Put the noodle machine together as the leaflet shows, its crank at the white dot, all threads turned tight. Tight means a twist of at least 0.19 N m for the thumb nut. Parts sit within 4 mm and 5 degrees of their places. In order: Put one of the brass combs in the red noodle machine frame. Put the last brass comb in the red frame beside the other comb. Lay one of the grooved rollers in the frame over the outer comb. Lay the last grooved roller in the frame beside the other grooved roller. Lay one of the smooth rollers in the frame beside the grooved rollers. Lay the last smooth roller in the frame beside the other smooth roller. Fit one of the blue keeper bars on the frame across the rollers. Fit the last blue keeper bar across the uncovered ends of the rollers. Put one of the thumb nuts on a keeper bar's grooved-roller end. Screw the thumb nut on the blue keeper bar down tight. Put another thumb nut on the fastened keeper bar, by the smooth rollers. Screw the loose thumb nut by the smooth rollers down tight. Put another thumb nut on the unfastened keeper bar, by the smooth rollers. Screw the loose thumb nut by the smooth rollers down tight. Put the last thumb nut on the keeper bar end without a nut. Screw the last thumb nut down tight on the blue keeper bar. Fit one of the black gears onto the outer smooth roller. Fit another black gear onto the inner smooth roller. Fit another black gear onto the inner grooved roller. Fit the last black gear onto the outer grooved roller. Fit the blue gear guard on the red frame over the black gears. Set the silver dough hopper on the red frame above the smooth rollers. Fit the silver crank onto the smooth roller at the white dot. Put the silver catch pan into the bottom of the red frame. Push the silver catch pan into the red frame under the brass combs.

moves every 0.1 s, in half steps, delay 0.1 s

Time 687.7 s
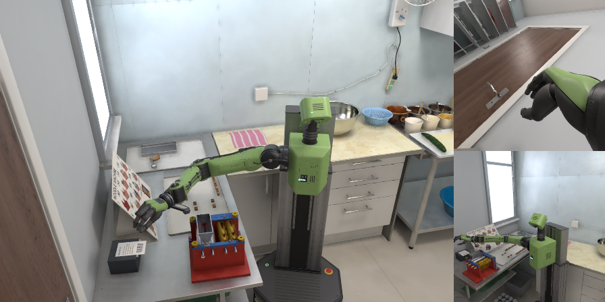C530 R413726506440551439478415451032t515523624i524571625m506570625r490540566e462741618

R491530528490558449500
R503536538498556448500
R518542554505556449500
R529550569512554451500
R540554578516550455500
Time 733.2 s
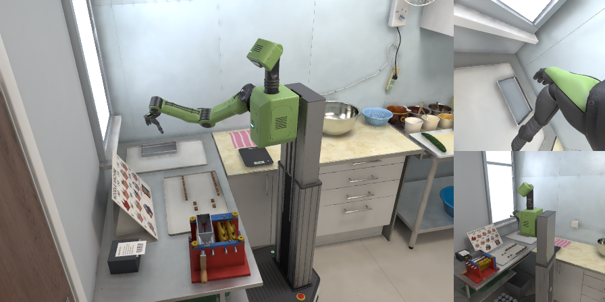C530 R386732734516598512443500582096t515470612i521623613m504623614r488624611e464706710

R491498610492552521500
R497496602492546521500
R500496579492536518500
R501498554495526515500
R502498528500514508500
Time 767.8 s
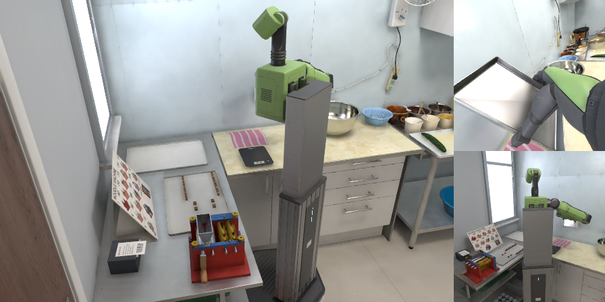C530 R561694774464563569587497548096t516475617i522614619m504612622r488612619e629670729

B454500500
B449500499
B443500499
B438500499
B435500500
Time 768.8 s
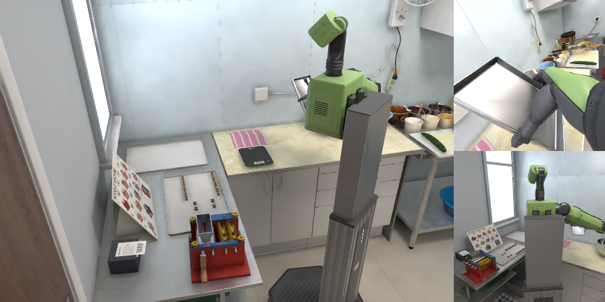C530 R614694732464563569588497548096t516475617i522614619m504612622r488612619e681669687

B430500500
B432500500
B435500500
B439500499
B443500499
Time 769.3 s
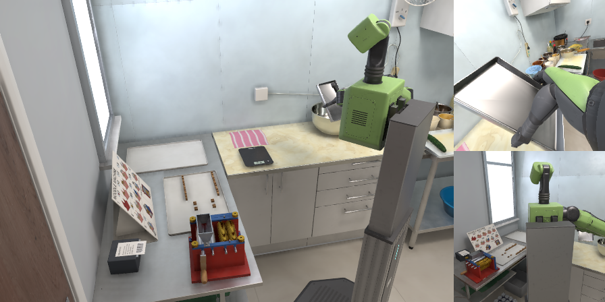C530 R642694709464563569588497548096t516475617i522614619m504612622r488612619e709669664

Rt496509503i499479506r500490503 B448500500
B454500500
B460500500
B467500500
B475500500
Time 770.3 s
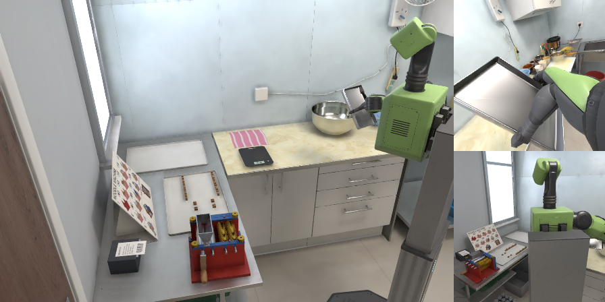C530 R665694691464563569588497548096t516475617i521614619m504612622r488612619e731669646

B500500518
B500500524
B500500529
R497498500 B500500535
B500500541
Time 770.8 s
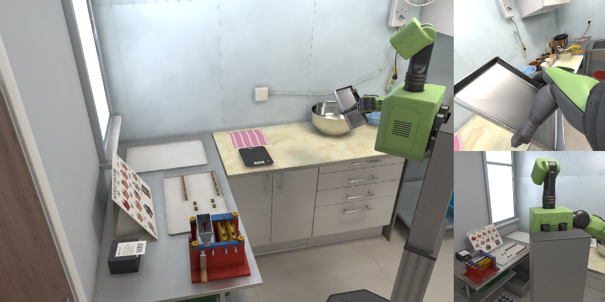C530 R651694690458563565583497556096t516475617i521614619m504612622r488612619e721670651

B500500547
B500500552
B500500557
B500500561
R497498497 B500500565
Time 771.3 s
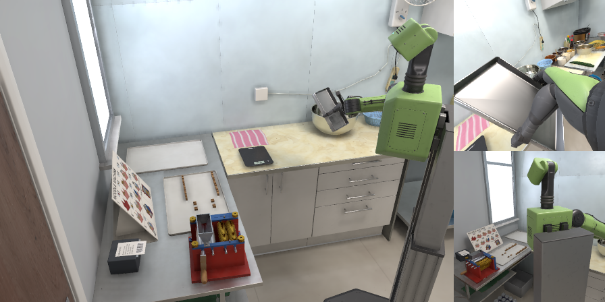C530 R621694684446563555570497572096t516475617i521614619m504612622r488612619e699670660

B500500569
B500500573
B500500576
B500500579
B500500581
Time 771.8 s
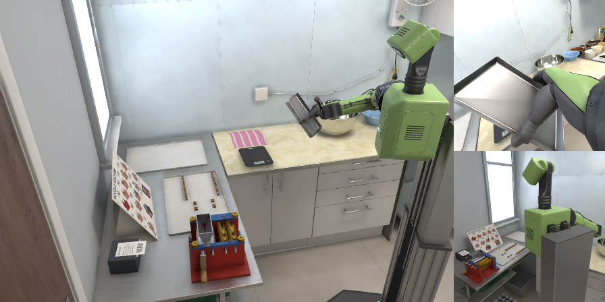C530 R584694666433563538547498588096t516475617i521614619m504612622r488612619e665670664

B500500583
B500500584
B500500586
B500500586
B500500586
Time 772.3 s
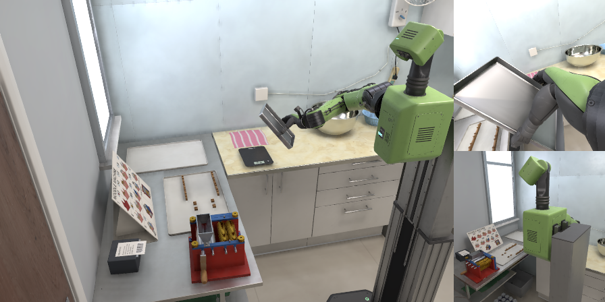C530 R550694635424563515517498598096t516475617i521614619m504612622r488612619e627670658

B500500586
B500500585
B500500583
B500500581
B500500579
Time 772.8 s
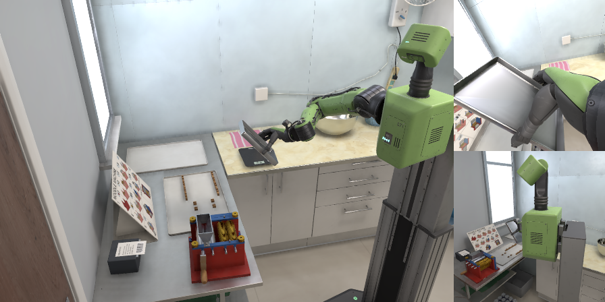C530 R527694594423563490486498599096t516475617i521614619m504612622r488612619e594670640

B500500576
B500500572
B500500569
B500500565
B500500561
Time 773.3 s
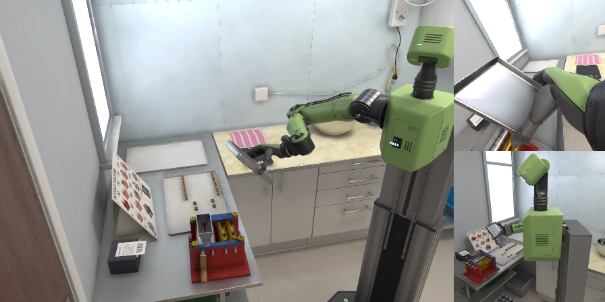C530 R519694555429563470460498592096t516475617i521614619m504612622r488612619e571670617

B500500556
B500500551
B500500546
B500500541
R501500501 B500500534
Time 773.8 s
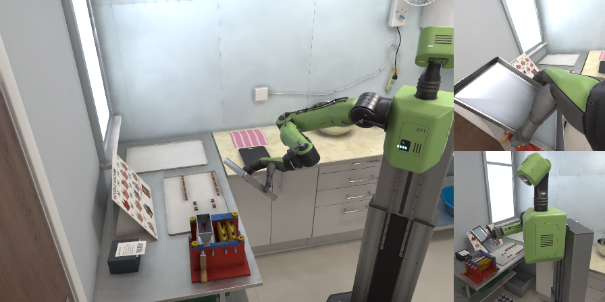C530 R520694527435563457443498582096t516475617i521614619m504612622r488612619e559670598

B500500528
B500500523
B500500517
R501498501 B500500510
hold
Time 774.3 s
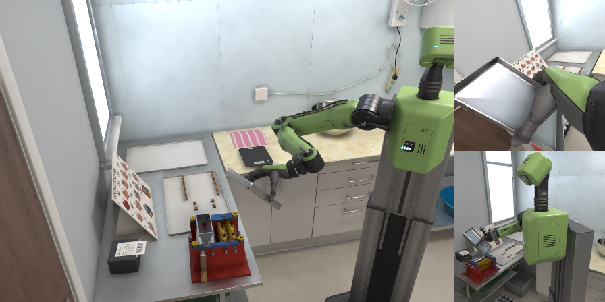C530 R521694516439563453437497578096t516475617i521614619m504612622r488612619e554670590

hold
hold
R508518506500502494500 B500500500
R515540510502506487500
R522562518504510480500t494509503i500479506r501490503
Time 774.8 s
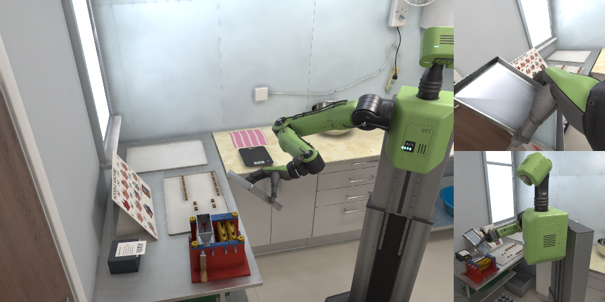C530 R523698517441566454439500579096t516475617i521614619m504612622r488612619e557673590

R527578524504512477500
R533590527505512473500
R537594528507514472500
R539596530507516472500
R541596530509516472500
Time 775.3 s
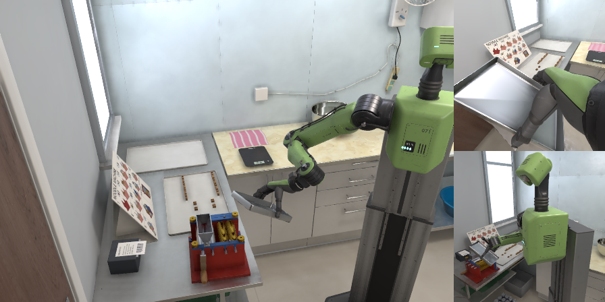C530 R532723525453581465451509586096t516475617i522614619m504612622r488612619e571689592

R541594530509516472500
R541594530511516473500
R537596531514518474500
R534598531516518474500
R526598528518518472500
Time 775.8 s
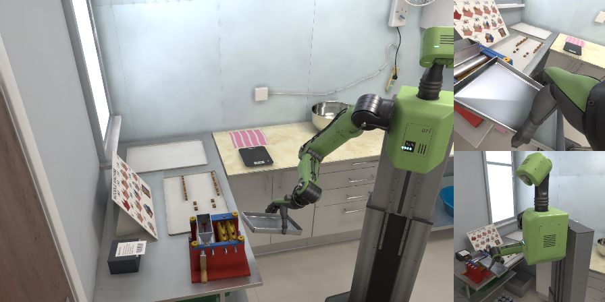C530 R542750534471594481468509594096t516475617i522614619m504612622r488612619e586702588

R520600525519520474500
R511596515518518475500
R501584504516514477500
R486556497510510485500
R475530493506506495500
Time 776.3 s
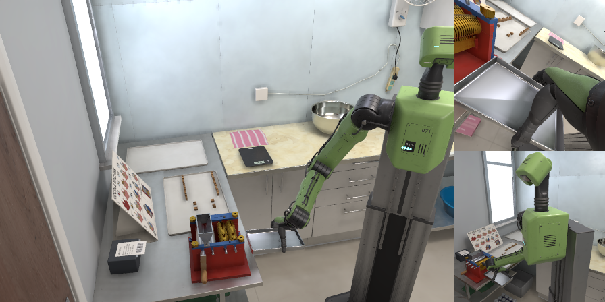C530 R544774538491600499483499599096t516475617i522613619m504612622r488612619e591711574

R480510496t496509503
R494500500500500500500
hold
hold
R500498500
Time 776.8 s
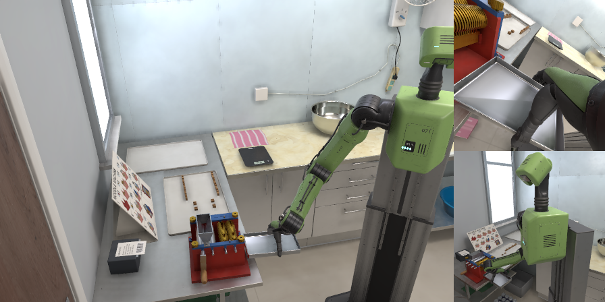C530 R542775538492600500484498599096t516475617i522613619m504612622r488612619e590711572

hold
hold
R499498501
hold
R500498500500500500500
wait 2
R483500497
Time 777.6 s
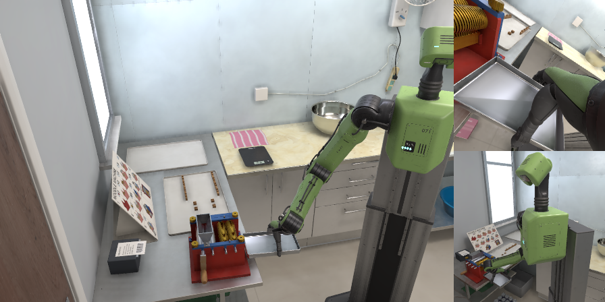C530 R542775538492600500483498599096t516475617i522613619m504612622r488612619e589711572

R466502493503500500500
R455502493
R451502491501500501500
R451500491
R452500493
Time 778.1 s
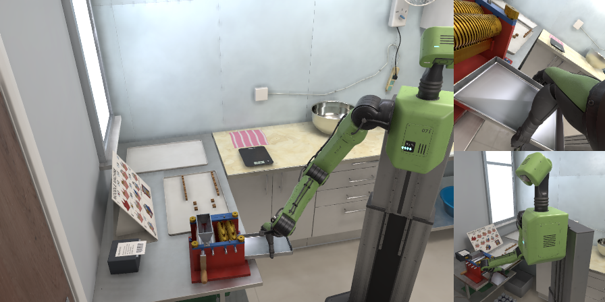C530 R531776536492600502484497599096t516475617i522613619m504612622r488612619e583710565

R454500494
R452500493
R451500494
R451500494
R455500493497500500500
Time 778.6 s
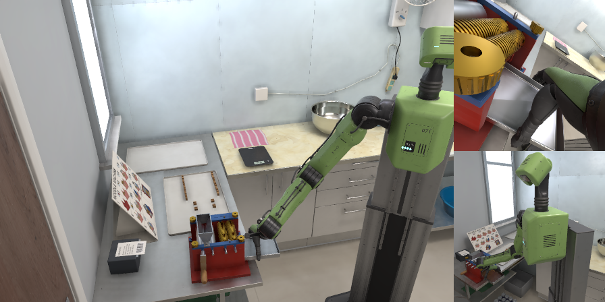C530 R518777534492600502484497599096t516475617i522613619m504612622r488612619e575707557

R463500493
R479500498
R493500498
hold
R501500501
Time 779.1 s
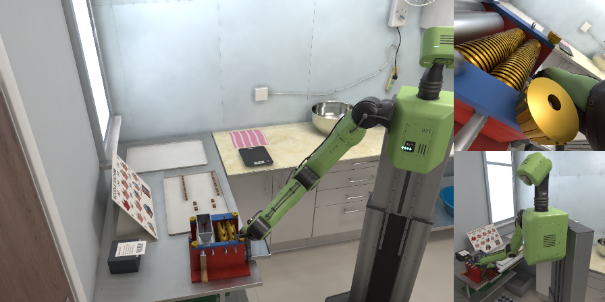C530 R511778533492600500484499599096t516475617i522614619m504612622r488612619e572705553

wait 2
Rt499505503i499490504m501494502r500495502
Rt500499500i500500501m500499500r500500501
Rt500499499i500501499m500502499r500502499
Rt501499499i500502498m500503498r500503498
Rt502498497i500502497m500504497r500503497
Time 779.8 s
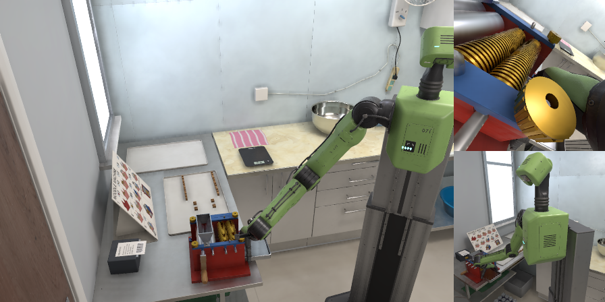C530 R511778533492600500484499599096t518472615i522617618m504615621r488615618e573705553

R501500504t499496496i500505496m500506495r500504497
Rt497499498i499505496r500506495
Rt495502500i499502499
R501490501t495504501
R504474502504498502500t497504501
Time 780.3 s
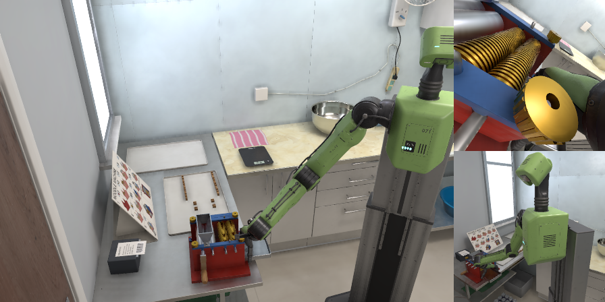C530 R512777533492600501484498599096t513472613i521621614m504621616r488621612e573705554

R515462505506496500500
R535462511508494500500t504500500
R557466526510486499500
R578468545510476499500
R581488561510476496500t503499500
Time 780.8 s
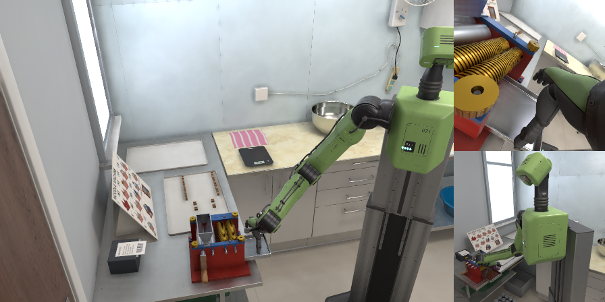C530 R523767539491599507473491596096t513474614i521620615m504621616r488621612e578706569

R570522572509484495500
R544542565
R513542546503504500500
R489530524501506501500
R476514506
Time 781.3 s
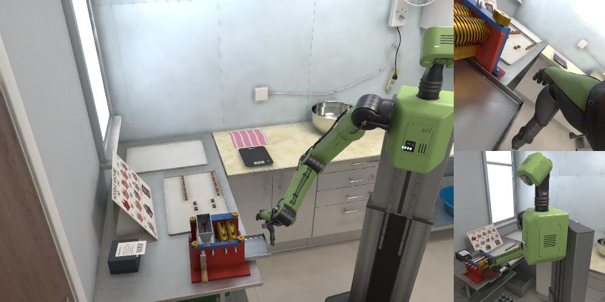C530 R532775554492599511468487594096t515473614i521620615m504621616r488621612e584705581

R470502498501500501500
R469498496
R468498495
R468498495
R468498495
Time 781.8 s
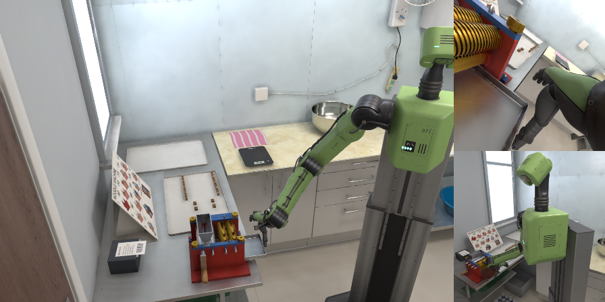C530 R524775553492599511468486594096t515473614i521620615m504621616r488621612e580705576

R468498497
R468498497
R469500496
R477500496
R489498497
